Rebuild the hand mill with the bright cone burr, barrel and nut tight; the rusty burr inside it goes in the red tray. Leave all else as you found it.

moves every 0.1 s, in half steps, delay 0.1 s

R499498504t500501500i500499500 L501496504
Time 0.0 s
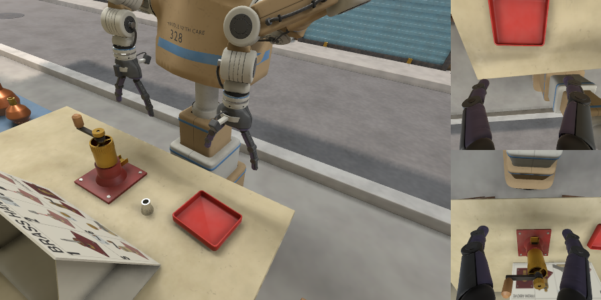C538 R434597429500600500583500444126t500426646i500574647e402508469 L509604380500600500417500556126t500575646i500426647e556506387

R493496505t500512500i500488500
R481492511
R462488518t500511499i500489499 L498498502
R443486525t500507499i500490499
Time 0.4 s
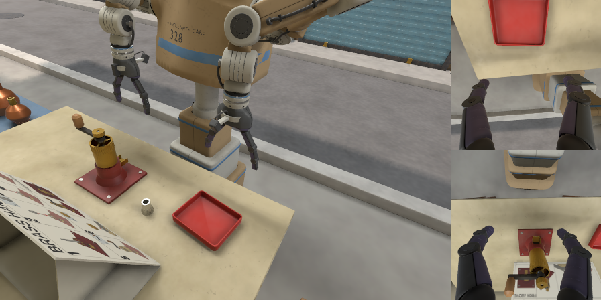C538 R433597430500600500583500444112t500435647i500564647e400508469 L510604380500600500417500556126t500575646i500426647e556506387

R422482533t500506500i500489500
R403478542t500505500i500488500
R394476547t500506500i500488500
R390476548t500507500i500488500e434484569
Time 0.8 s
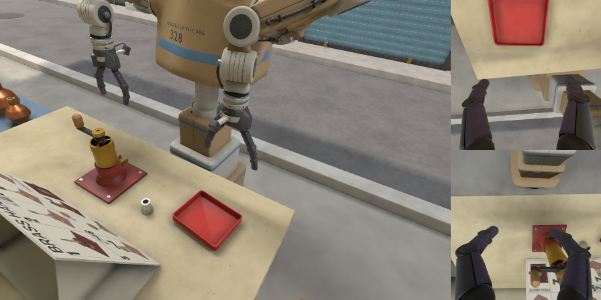C538 R415593437500600500583500444089t500444646i500550647e388506478 L509604380500600500417500556126t500575646i500426647e556506387

R392478545t500508500i500488500e444484570
R394478545t500508500i500488500e452488566
R390476546t500508500i500488500e456492568
R390476546t500508500i500495500e462494565
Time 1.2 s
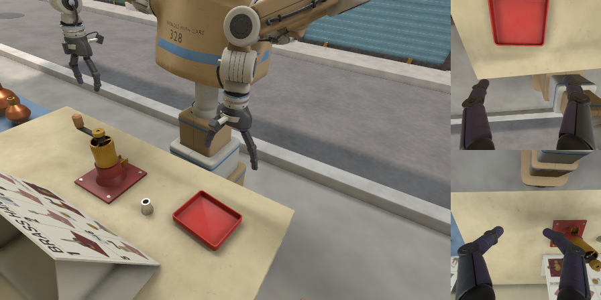C538 R395589445500600500583499444069t500452646i500538647e375502493 L509604380500600500417500556126t500575646i500426647e556506387

R392476545t500508500i500495500e471496559
R392476545t500511500i500497500e478496552
R392476545t500501500i500498500
R393476543t500510498i500482495
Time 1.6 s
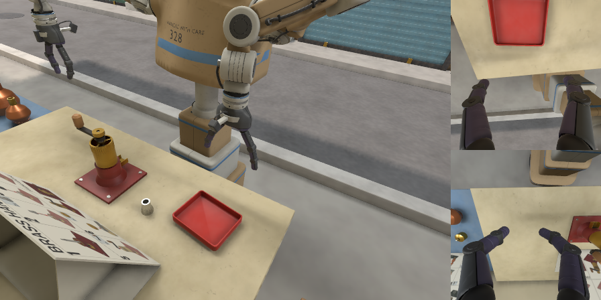C538 R369584456501600500583499444049t500465646i500530647e368501507 L509604380500600500417500556126t500575646i500426647e556506387

R403480542t500505500i500499500
R422486534t500505500
R443494523t500501501
R466504515
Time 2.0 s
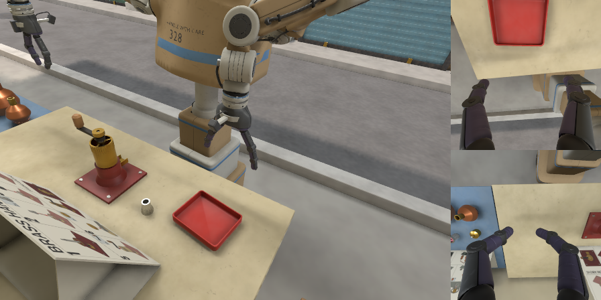C538 R352581463501600500583499444039t500470646i500525646e365502515 L509604380500600500417500556126t500575646i500426647e556506387

R485506508
hold
hold
hold
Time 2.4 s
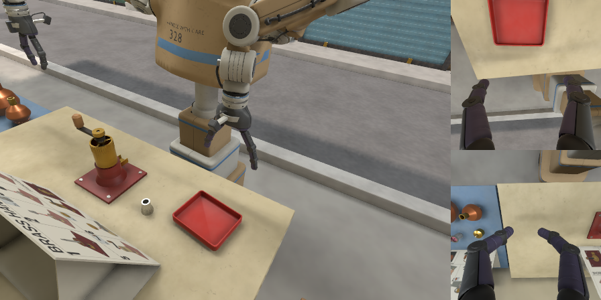C538 R347582465500600500583500444042t500470646i500529647e364503515 L509604380500600500417500556126t500575646i500426647e556506387

hold
hold
R502496502
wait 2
R503496504
B500503502
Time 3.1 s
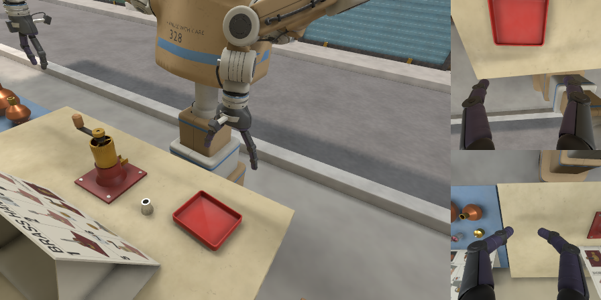C538 R347582465500600500583500444042t500470646i500529647e364503515 L509604380500600500417500556126t500575646i500426647e556506387

B501512506
B503524512
B504536517
B504546522
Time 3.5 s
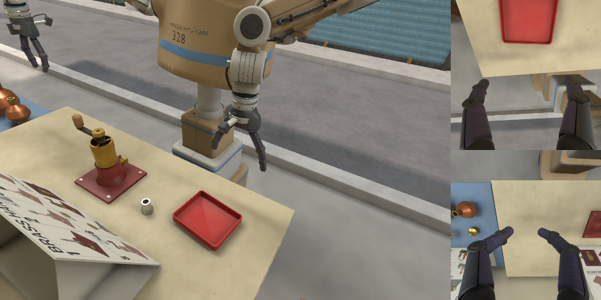C538 R352582457500600500584500446042t500470646i500529647e368502510 L517603377500600500416500554126t500575646i500426647e562506385

R506496499 B505555527
B506562531
B506565532
B506567533
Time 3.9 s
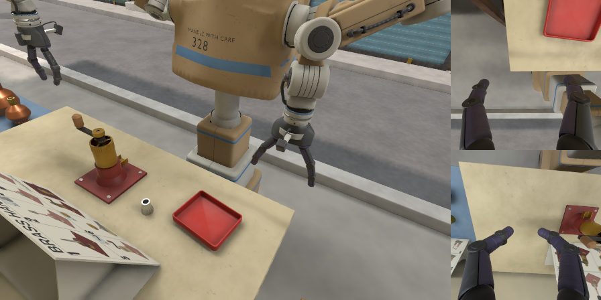C538 R375582431500600500588500453042t500470646i500529647e385502487 L545604364500600500412500547126t500575646i500426647e588506377

B506567533
B505562530
B505558528
B504549525
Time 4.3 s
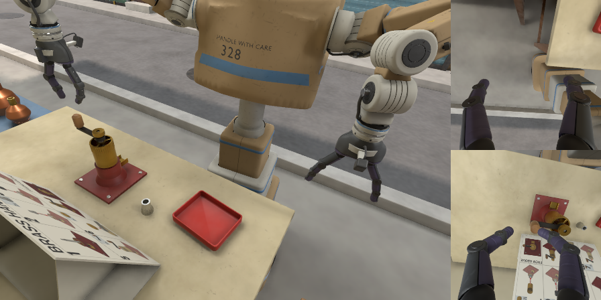C538 R400582407500600500592500460042t500470646i500529647e407502461 L575604354500600500408500540126t500575646i500426647e620506370

B504539520
B503527513
B501515507
hold
